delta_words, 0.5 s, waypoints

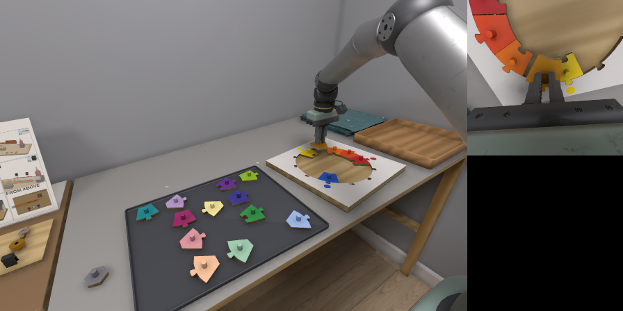R 305 370 768, 1 100 0, -93 0 -38, 11. Base. Camera 437, -3 47 88, 100 7 0

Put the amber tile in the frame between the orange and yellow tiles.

R right 9 down 17 away 10 ccw 1 close 11 B500500500
